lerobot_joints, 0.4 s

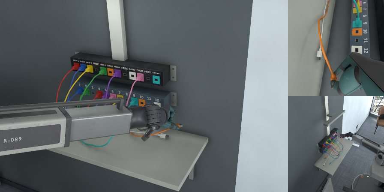R joints 30 76 186 54 -35 -126, 791 -326 87, 55 -48 -69, 68 73 4, 0, tips 13 37 122, 16 60 122, 7 33 70, -8 29 64, -17 31 56. Torso joints 688. Base. Camera -254 -810 820, 76 45 -46, 49 -87 -5
{"j1.pos": 29.5, "j2.pos": 76.3, "j3.pos": 186.0, "j4.pos": 54.1, "j5.pos": -35.5, "j6.pos": -125.9, "grip.pos": 0, "thumb_x.pos": 12.6, "thumb_y.pos": 36.8, "thumb_z.pos": 121.6, "index_x.pos": 16.4, "index_y.pos": 59.6, "index_z.pos": 121.8, "middle_x.pos": 6.8, "middle_y.pos": 32.7, "middle_z.pos": 69.9, "ring_x.pos": -7.8, "ring_y.pos": 28.9, "ring_z.pos": 64.0, "little_x.pos": -17.0, "little_y.pos": 31.3, "little_z.pos": 56.1, "t1.pos": 688.2, "forward.pos": 0.0, "left.pos": 0.0, "turn_left.pos": 0.0}

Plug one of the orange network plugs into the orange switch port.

{"j1.pos": 30.4, "j2.pos": 76.7, "j3.pos": 173.0, "j4.pos": 60.5, "j5.pos": -51.5, "j6.pos": -139.7, "grip.pos": 0, "thumb_x.pos": 21.5, "thumb_y.pos": 71.7, "thumb_z.pos": 101.0, "index_x.pos": 22.6, "index_y.pos": 26.2, "index_z.pos": 105.7, "middle_x.pos": 6.8, "middle_y.pos": 33.0, "middle_z.pos": 69.4, "ring_x.pos": -8.1, "ring_y.pos": 29.2, "ring_z.pos": 62.9, "little_x.pos": -16.5, "little_y.pos": 31.3, "little_z.pos": 56.8, "t1.pos": 688.1, "forward.pos": 0.0, "left.pos": 0.0, "turn_left.pos": 0.0}
